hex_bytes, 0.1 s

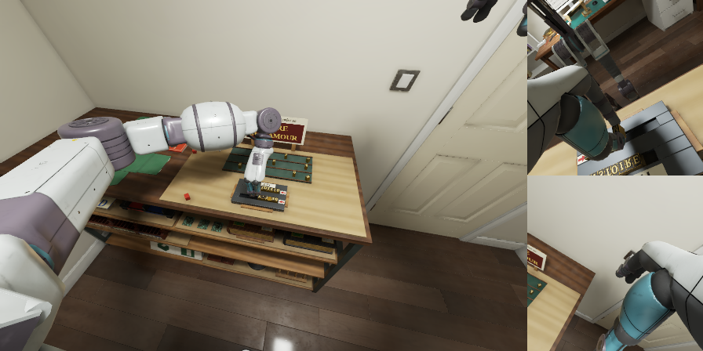R 395 44 406, 0 100 0, 20 0 98, 119, tips 21 -14 152, 30 130 154, 6 130 155. L -33 547 433, 0 100 1, 16 -1 99, 2, tips 21 -42 152, 24 -75 154, 9 -55 79. Base. Head 12 47. Camera 627, 0 74 68, 100 0 0

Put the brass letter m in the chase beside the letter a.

8008008008008008000008008008008008008008008008007FE80180E8047FF80DFFF800800800800800800800800800800800800800800
